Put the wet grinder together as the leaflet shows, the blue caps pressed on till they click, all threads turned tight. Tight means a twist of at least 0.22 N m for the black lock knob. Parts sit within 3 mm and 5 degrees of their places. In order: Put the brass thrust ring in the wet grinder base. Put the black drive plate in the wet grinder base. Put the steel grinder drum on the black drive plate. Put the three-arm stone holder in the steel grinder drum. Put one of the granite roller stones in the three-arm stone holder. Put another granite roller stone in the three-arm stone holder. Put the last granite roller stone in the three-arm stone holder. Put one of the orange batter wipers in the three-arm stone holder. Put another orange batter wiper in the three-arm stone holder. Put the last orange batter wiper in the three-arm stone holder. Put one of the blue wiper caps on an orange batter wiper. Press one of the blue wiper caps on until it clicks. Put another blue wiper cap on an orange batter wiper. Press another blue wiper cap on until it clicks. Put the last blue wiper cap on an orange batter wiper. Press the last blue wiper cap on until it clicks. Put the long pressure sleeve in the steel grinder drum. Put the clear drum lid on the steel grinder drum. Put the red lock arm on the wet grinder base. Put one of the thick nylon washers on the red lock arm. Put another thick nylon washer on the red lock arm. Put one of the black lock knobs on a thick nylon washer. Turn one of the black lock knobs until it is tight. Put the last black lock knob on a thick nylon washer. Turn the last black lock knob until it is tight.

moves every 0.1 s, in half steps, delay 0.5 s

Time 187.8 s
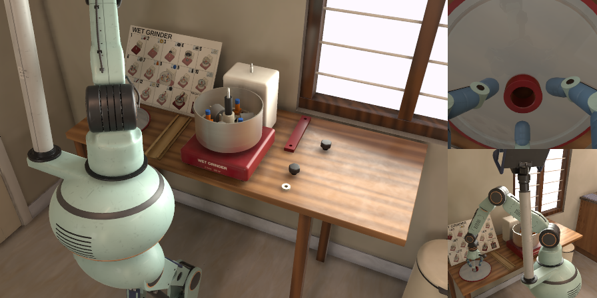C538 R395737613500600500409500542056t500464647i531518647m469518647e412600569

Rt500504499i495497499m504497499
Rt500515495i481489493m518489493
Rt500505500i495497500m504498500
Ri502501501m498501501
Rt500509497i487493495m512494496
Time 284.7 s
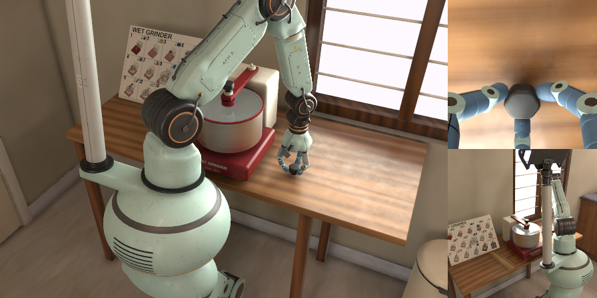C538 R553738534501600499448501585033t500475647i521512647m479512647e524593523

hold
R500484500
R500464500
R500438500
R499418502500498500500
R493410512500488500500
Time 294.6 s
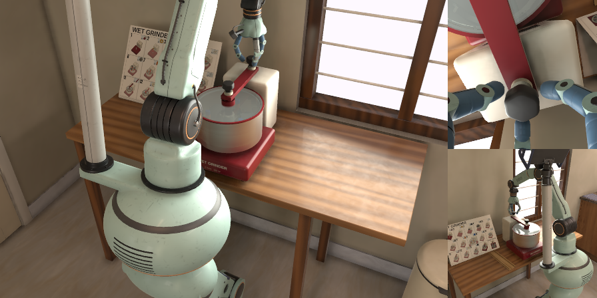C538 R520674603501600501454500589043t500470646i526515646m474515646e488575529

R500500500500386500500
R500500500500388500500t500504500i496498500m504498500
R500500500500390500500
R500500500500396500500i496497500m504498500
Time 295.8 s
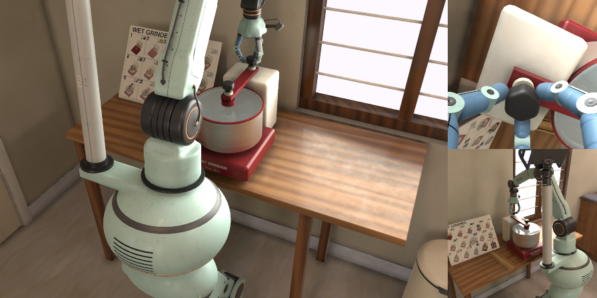C538 R520674603501600501445502417033t500475646i521512647m479512647e487575529

R500498500500612500500
R500498500500612500500
R500498500502610501500
R500498500502612501500
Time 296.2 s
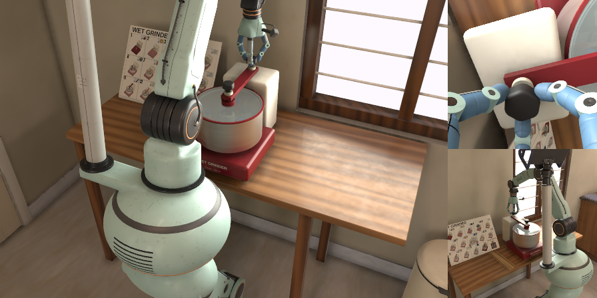C538 R520674603501600500403501477030t500477646i520511646m481511646e488575530

R500498500500612500500
R500498500500614500500
R500498500502612501500
R500498500502612501500
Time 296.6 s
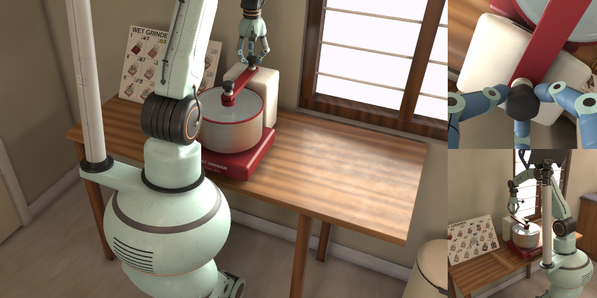C538 R520674603501600500418501558029t500477646i520511646m481511646e488575530

R500498500500612500500
R500498500500612500500
R498498499502612501500
R498498499502612501500
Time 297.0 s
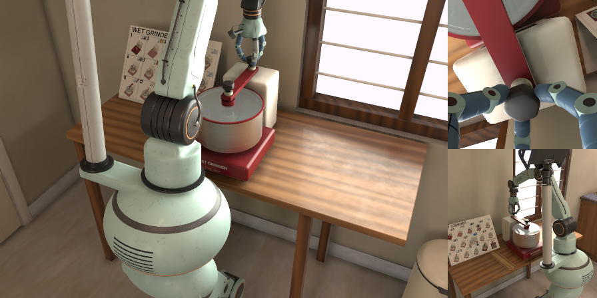C538 R520674603501600500490500600029t500477646i520511646m481511646e488575530

R500498500500614500500
R500498500500612500500
R500498500500610500500
R500498500502612501500
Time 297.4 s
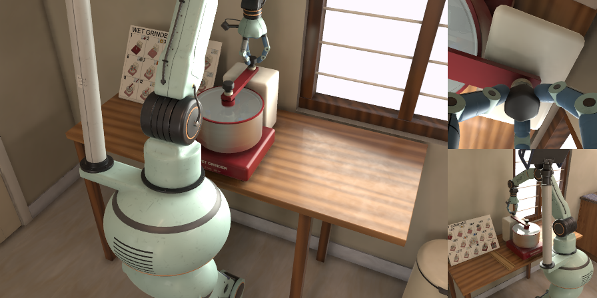C538 R521674603501600500569499573029t500477646i520511646m481511646e488575530

R500498500503612499500
R500498500500612500500
R499498502500612500500
R499496502500612500500t500515494i480490490m519488490
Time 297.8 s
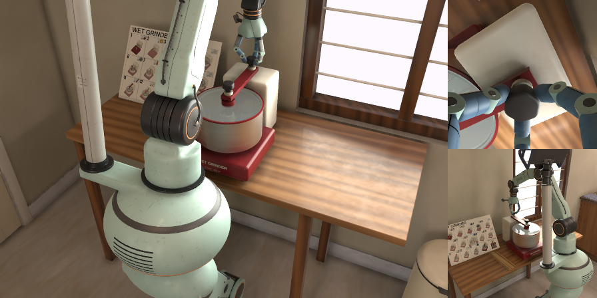C538 R520674603501600500600499497029t500477645i520511646m481511646e488575530

R500496500500612500500t500505498i493496497m507496497
R500498500500604500500t500499500i501500500m499500500
R500498500501566498500t500497500i503501500m498501500
Rt500496500i503502500m497502500
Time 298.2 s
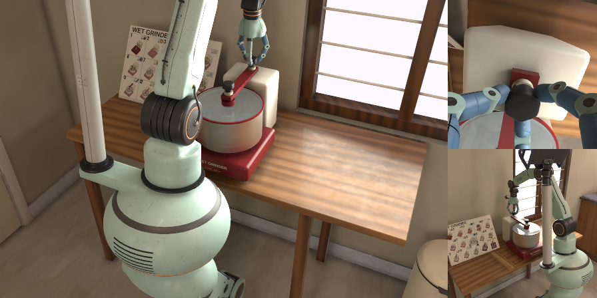C538 R520674603501600501563500423029t500477645i520511646m481511646e488575530

hold
R500500500500500500500t500499500
R500500500500492500500t500499500i502501500m498501500
R500500500500452500500t500499500i502501500m498501500
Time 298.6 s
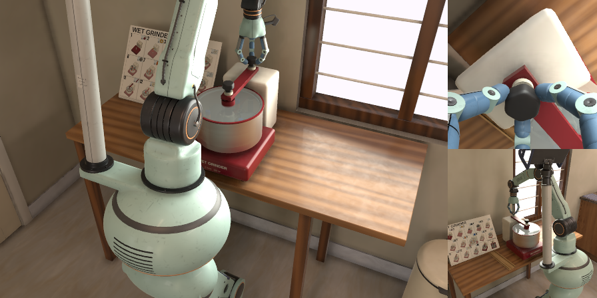C538 R520674603501600500486500401032t500476646i521512647m480512646e488575530

R500500500500410500500t500498501i502501500m498501500
R500502500500394500500
R500502500498390499500m499500500
R500500500498386499500
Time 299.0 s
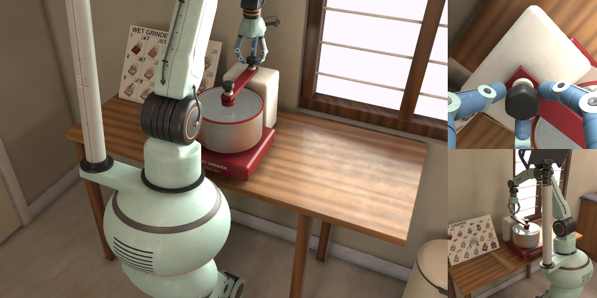C538 R520674603501600501476501403039t500472646i524513647m477514646e487575530

R500500500500386500500
R500500500500388500500
R500500500498390499500
R500500500498388499500
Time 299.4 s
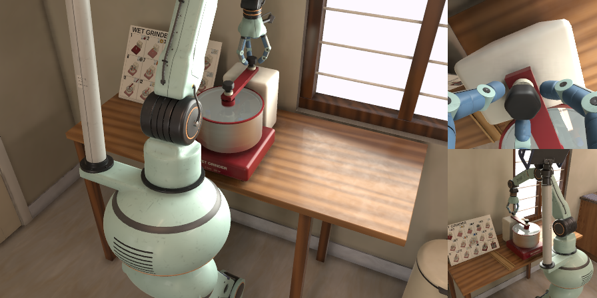C538 R520674603501600501531501405043t500471647i526515647m475515647e488575529

R500500500499388502500
R500500500499390502500
R500500500500390500500
R500500500501388498500
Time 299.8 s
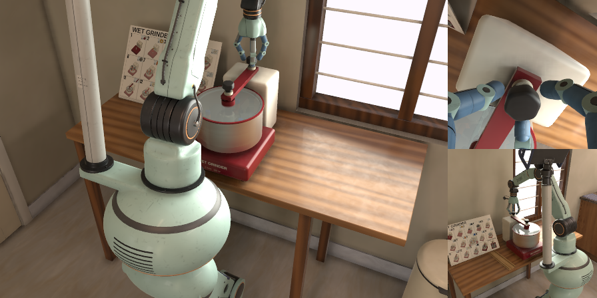C538 R520674603501600501592499461043t500470647i526515647m474515647e488575529

R500500500498388499500
R500500500498388499500
R500500500500388500500
R500500500500388500500
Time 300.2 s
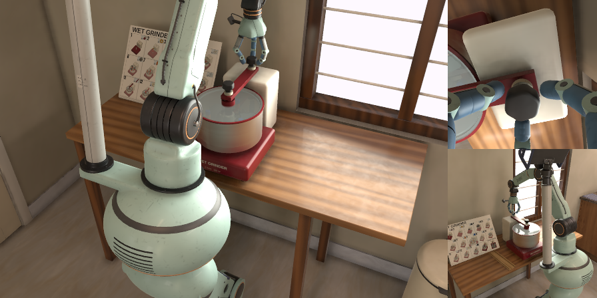C538 R520674603500600501590499543043t500470647i526515647m474515647e488575530

R500500500498388499500
R500500500498390499500
R500500500500388500500
R500500500500388500500
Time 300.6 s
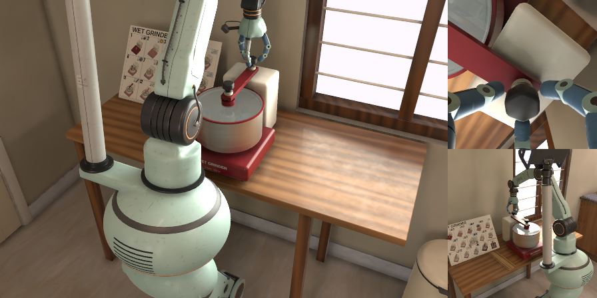C538 R520674603501600500526499596043t500470647i526515647m474515647e488575530

R500500500500388500500
R500500500500388500500
R500500500500388500500
R500500500499388497500
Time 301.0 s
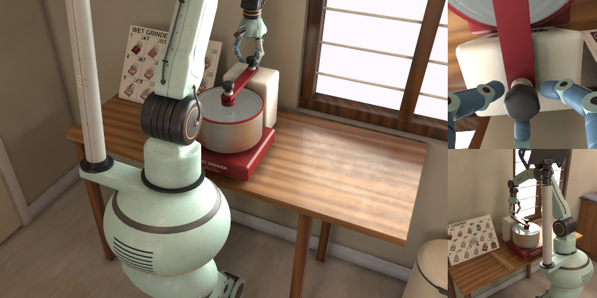C538 R520674603501600500445500584043t500470647i526515647m474515647e488575530

R500502500499388497500t500506500i496498500m504498500
R500500500500388500500
R500500500500398500500t500506500i496498500m504498500
R500500500500436500500t500502500i496498500m504497500
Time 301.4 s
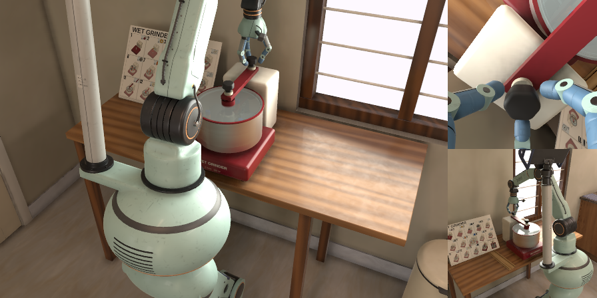C538 R520674603501600501401500514043t500470647i526515647m474515647e488575530

R498500499500484500500t500502499i499499499m501499499
R500500500500544500500t500509496i490494495m510494495
R500500500500590500500t500518492i480488489m519489489
R500500500500610500500t500522489i474486485m525486485
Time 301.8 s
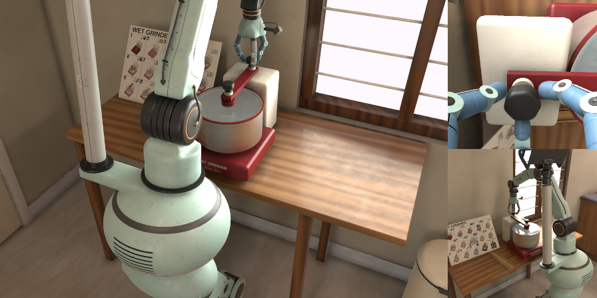C538 R520674603501600501425501434037t500474647i523513647m477514647e488575530

R498498499500612500500
R498498499502610501500m523486487
R498498499502612501500
R498498499500612500500
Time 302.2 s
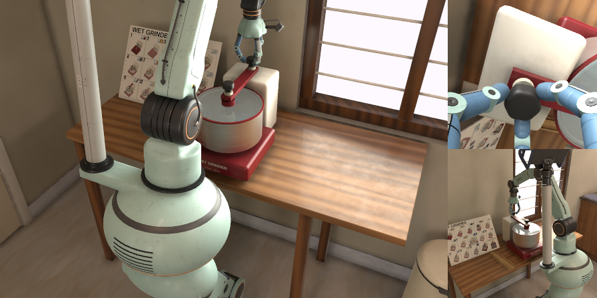C538 R520674603501600501434501425032t500476647i521512646m480512646e488575530

R498498499500614500500
R498498499502612501500
R498498499502610501500
R498498499502612501500
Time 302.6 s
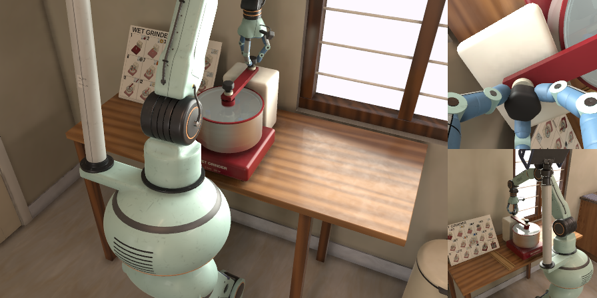C538 R520674603501600501400501499029t500478646i520511646m481511645e488575530

R499498502500612500500
R499498502499612502500
R499498502502612501500
R500498500503614499500
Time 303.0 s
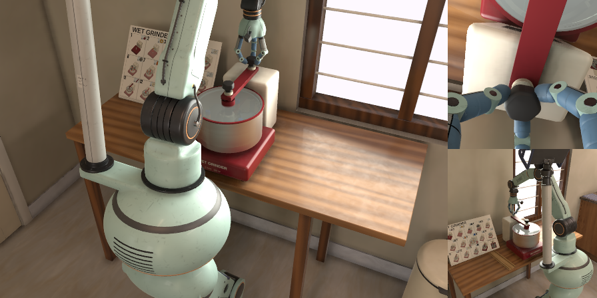C538 R521674603501600501433500574029t500478646i520511645m480511645e488575530

R500498500502612501500
R499498502502614501500
R499498502500612500500
R500498500500612500500
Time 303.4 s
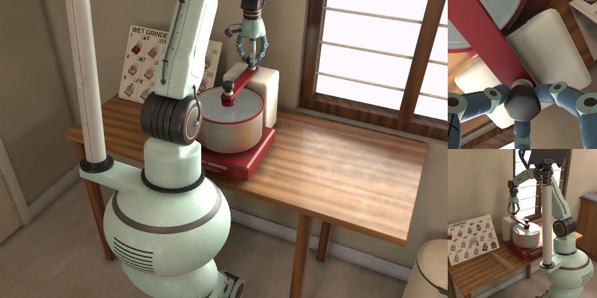C538 R520674603501600500511500599029t500478646i520511645m480511646e488575530

R500498500502612501500
R500498500502610501500
R500498500500610500500
R500498500500612500500
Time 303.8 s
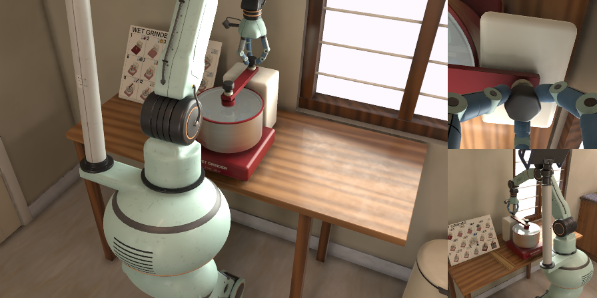C538 R520675603501600501583499556029t500478646i520511645m480511646e488575530

R500496500501612498500
R500496500501612498500
R500498500502614501500t500516493i481489490m518489490
R500498500502614501500t500505498i493496497m506496497
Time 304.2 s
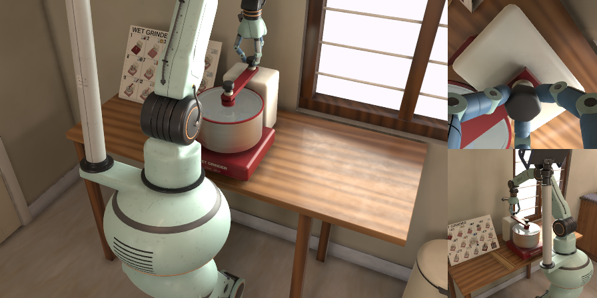C538 R520675603500600501597500476029t500478646i520511646m480511646e488575530

R500496500500604500500t500499500i501500500m499500500
R500498500500566500500t500497500i502502500m497501500
Rt500496500i503502500m496502500
hold
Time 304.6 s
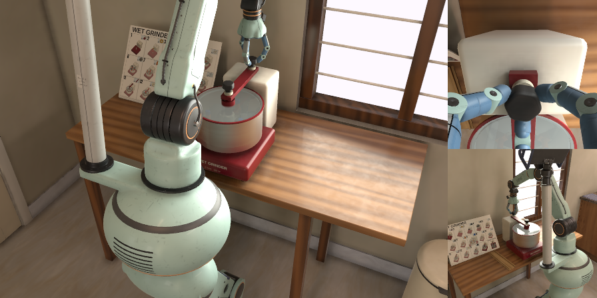C538 R520675603501600500546500411029t500478646i520511646m481512646e488575530

Rt500497500
R500500500500492500500t500498500i501501500
R500500500500454500500t500498500i501501500m499501500
R501500498498410499500i502501500
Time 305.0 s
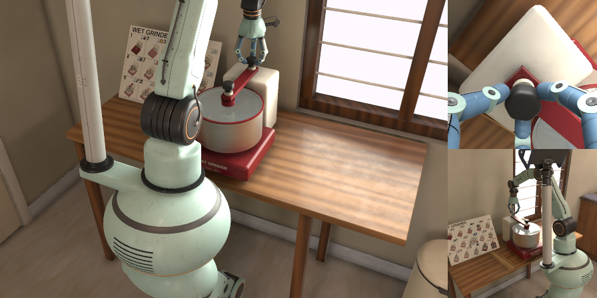C538 R520674603501600501477501403034t500476646i522512646m479513646e488575530

R501500498498390499500t500499500m499501500
R500500500500390500500
R500500500500390500500
R500500500500388500500
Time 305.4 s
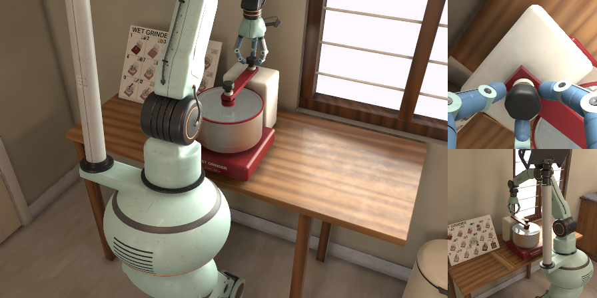C538 R520674603501600501478501402040t500472646i524514646m476514646e488575530

R500500500500388500500
R500500500500388500500
R500500500498386499500
R500500500498388499500
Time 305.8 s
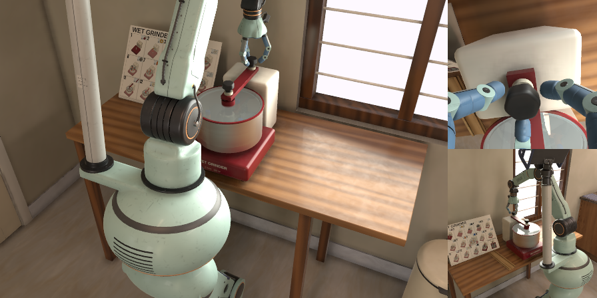C538 R520674603501600501551500414043t500471646i526515646m475515646e488575530

R500500500500390500500
R500500500500388500500
R500500500500388500500
R500502500498386499500
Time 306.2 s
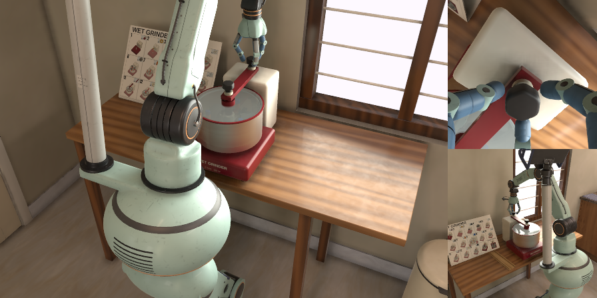C538 R520674603501600501598499481043t500471646i526515646m475515646e488575529

R500502500498390499500
R498500499498388499500
R500500500500388500500
R500500500500390500500
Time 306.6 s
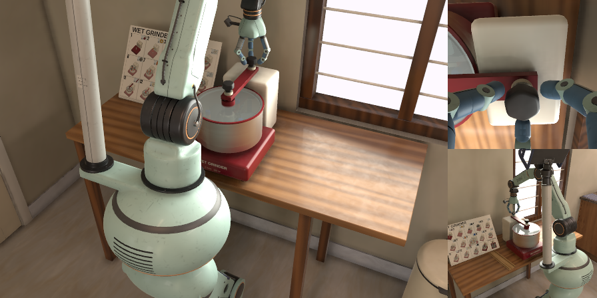C538 R520674603501600501579499561043t500471646i526515646m475515646e488575529

R500500500498388499500
R500500500498386499500
R500500500500388500500
R500500500500390500500
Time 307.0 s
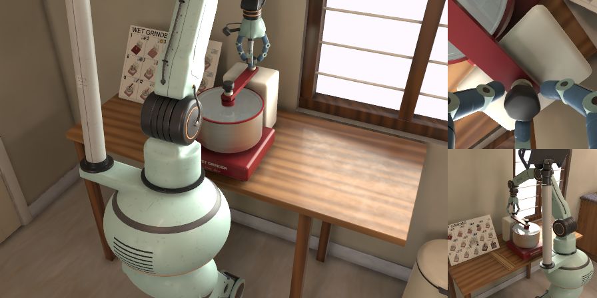C538 R520674603501600500505499600043t500471646i526515646m475515646e488575530

R500500500498388499500
R500500500498388499500
R500500500500388500500
R500500500500388500500t500504500i496498500m503498500
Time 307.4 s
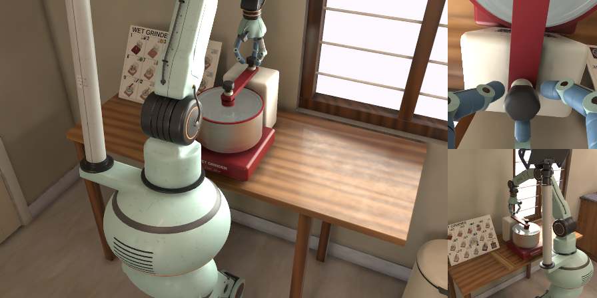C538 R520674603501600500428500570043t500471646i526515646m475515646e488575530

R501500498500388500500
R500500500500396500500t500504500
R500500500500436500500t500504500i496498500m503498500
R500500500500486500500t500504500
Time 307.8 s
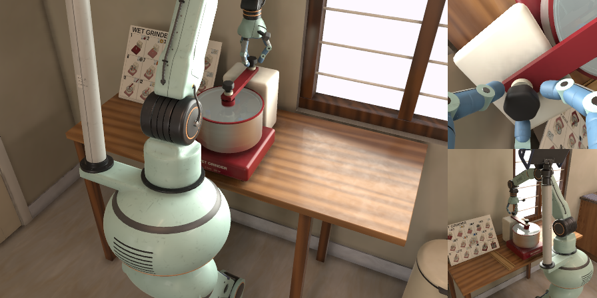C538 R520674603501600500400501493043t500471646i526515646m475515646e488575530

R500500500500544500500t500499500i496498500m503498500
R498500499500590500500t500499500i501500500m500499501
R498500499500608500500t500509497i490495496m508495497
R500500500500610500500t500518493i481490490m518489491
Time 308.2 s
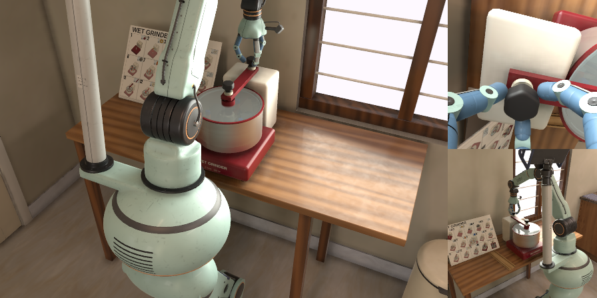C538 R520674603501600501438501422036t500474646i523513646m477514646e488575530

R500500500500612500500t500524488i474486484m525485484
R500500500500614500500t500522489i475487485m524484485
R500500500502612501500
R500498500502612501500m523484485
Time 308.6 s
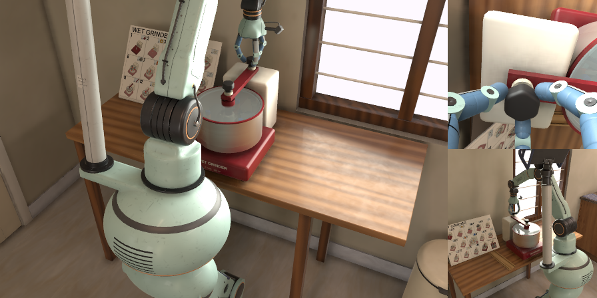C538 R520674603501600500420501440034t500474647i521511647m479513647e488575530

R500498500500612500500
R498498499500612500500
R499498497500612500500
R501498498502612501500
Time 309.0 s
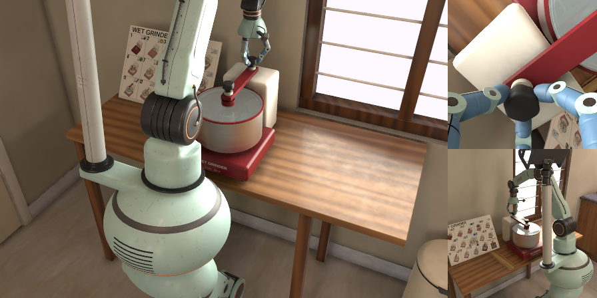C538 R520675603501600500402501521029t500477646i519511645m481513646e488575530

R501498498502612501500
R499498497500614500500
R498498499500610500500m523482485
R498498499500610500500
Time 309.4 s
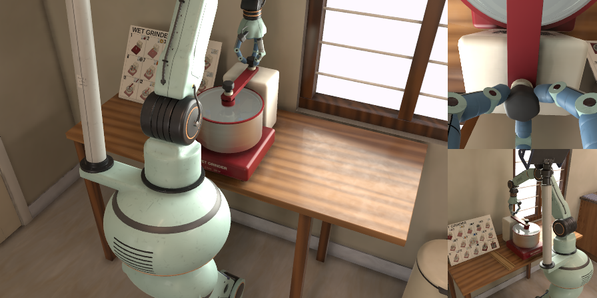C538 R520675603501600500451500587029t500477646i519511645m481513646e488575530

R499498497502610501500
R499498497502610501500
R499498497500612500500
R499498497500614500500
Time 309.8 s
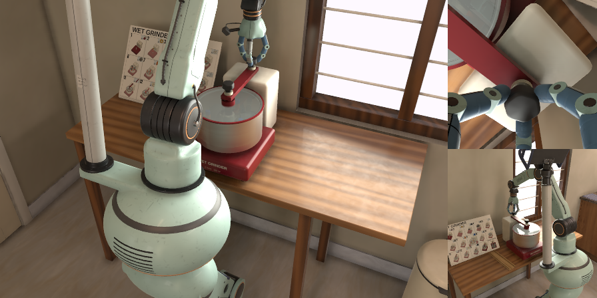C538 R520675603501600500544499590029t500478646i519511646m481513646e488575530

R499498497500612500500
R499498497500612500500
R499498497502612501500
R499498497502610501500
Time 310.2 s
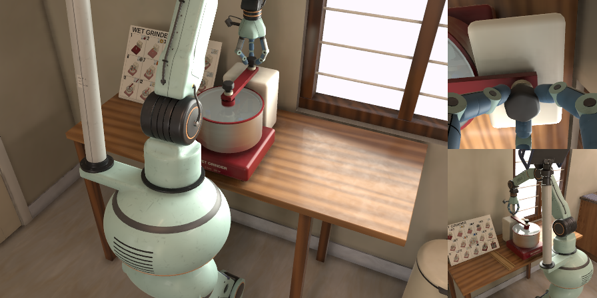C538 R520675603501600501593499538029t500478646i519511646m481513646e488575530

R498498499500612500500
R498498499500614500500t500516493i481490490m517486489
R498496499500612500500t500505498i493496497m506495497
R498498499500604500500t500499500i501500500m499500500
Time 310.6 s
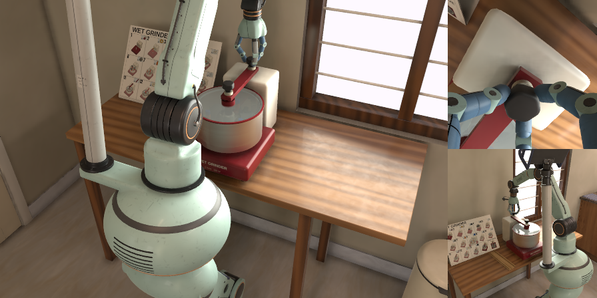C538 R520675603501600500589499454029t500477646i520511646m481513646e488575530

R498498499500564500500t500497500i502502500m497502500
R500498500500522500500t500496500i503503500m496502500
hold
hold
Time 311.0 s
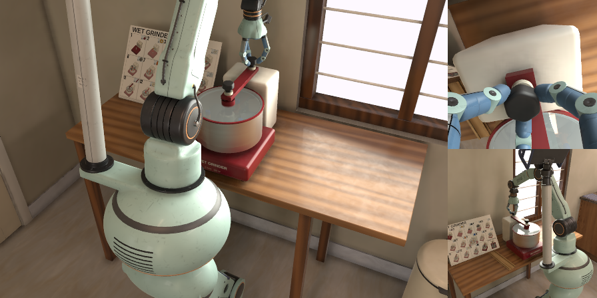C538 R520675603501600501525500403029t500477646i520511646m481513646e488575530

R500500500500454500500t500499500i502501500m498500500
R500500500500406500500t500499500m498500500
R500500500500390500500t500499500i502501500
R500500500500388500500t500499500
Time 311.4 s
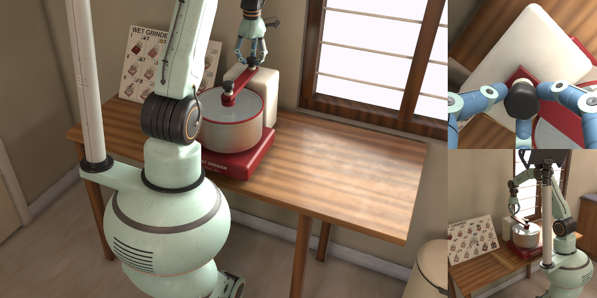C538 R520674603501600501475501403036t500474646i523512646m479514646e488575530

R500500500500388500500t500499500m499500500
R500500500500390500500
R500500500500390500500
R500500500498390499500
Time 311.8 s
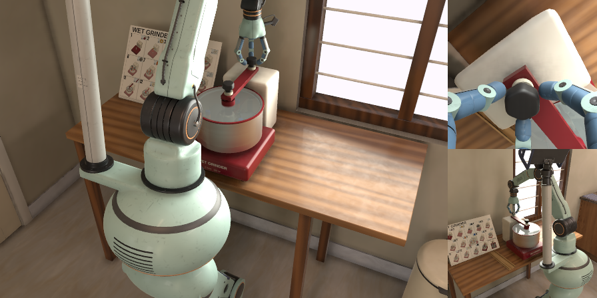C538 R520674603501600501509501400041t500471646i525514646m476515646e488575530

R500502500498388499500
R500502500500390500500
R500500500500388500500
R501498498500390500500
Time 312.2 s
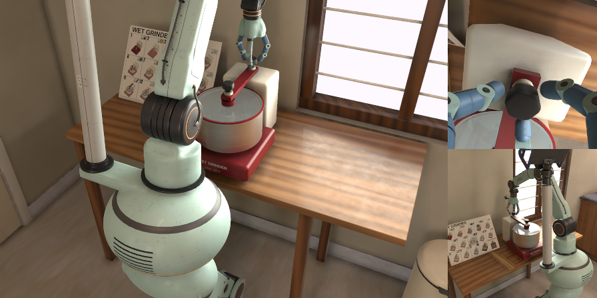C538 R520674603501600501581500441043t500470646i526515646m475515646e488575530

R500500500500390500500
R500500500498390499500
R500500500498390499500
R500500500500390500500
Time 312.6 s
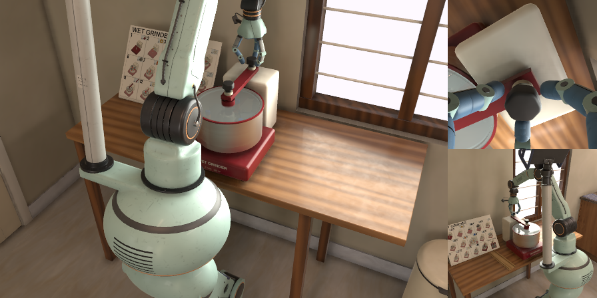C538 R520675603501600501598499521043t500470646i526515646m474515646e488575530

R500502500500390500500
R500500500498390499500
R500500500498390499500
R500500500500390500500t500505500i496498500m504497500
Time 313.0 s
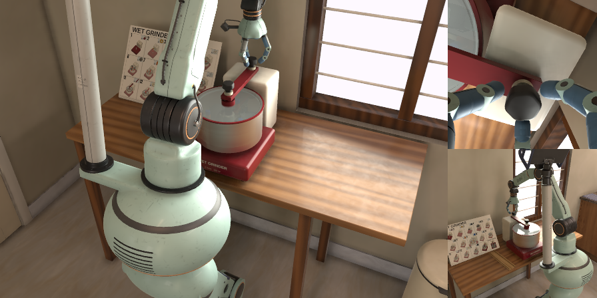C538 R520674603501600501549499587043t500470646i526515646m474515646e488575530

R502500501500388500500t500512500i491495500m509494500
R500500500500398500500i491495500m509494500
R500500500500436500500t500503498i495497498m505497498
R500502500500486500500t500515492i481489489m521489488
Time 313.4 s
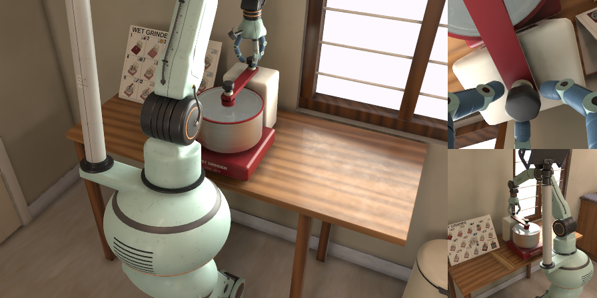C538 R520675603501600501468500595043t500470646i526515646m474515646e488575530

R500502500500544500500t500527484i468481477m534482476
R500500500500592500500t500531481i464479471m538479470
R498498499500612500500i463480471
R498498499500616500500
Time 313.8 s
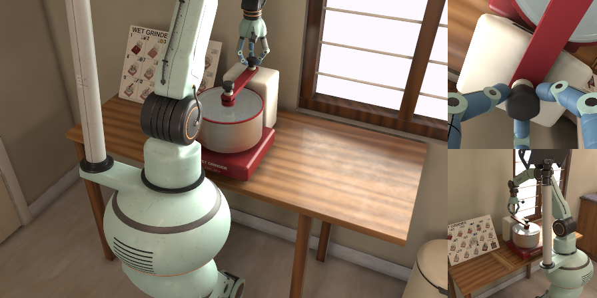C538 R521674603501600501409500541032t500477647i521512647m478512647e488575530

R498498499500616500500
R500498500500616500500m535477471
R500498500502614501500
R500498500502616501500
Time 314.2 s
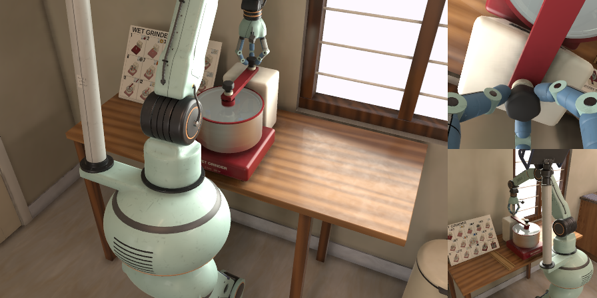C538 R521675603501600501423500563029t500478645i521510645m481512645e488575530

R500498500500614500500
R500498500500614500500
R500498500500616500500i462482471
R500498500502614501500
